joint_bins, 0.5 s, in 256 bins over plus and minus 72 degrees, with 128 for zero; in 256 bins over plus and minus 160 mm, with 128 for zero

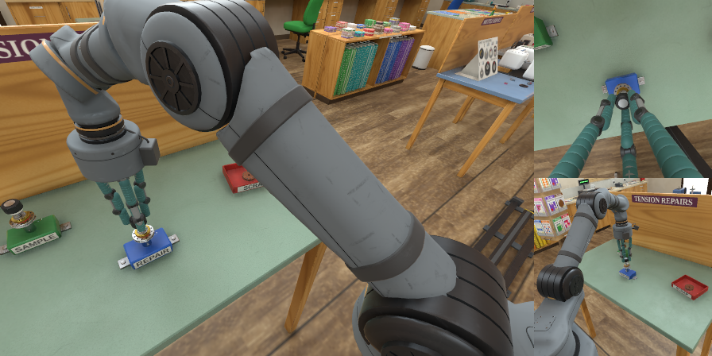R joints -39 17 50 62 -23 82 149, 618 274 979, 0 0 -100, 50 -87 0, 29. Torso joints 789. Base. Camera 200 292 1400, 58 -49 -65, -59 -80 7

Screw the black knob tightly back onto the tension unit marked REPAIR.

128 127 128 128 128 128 128 77 128 128 128 128
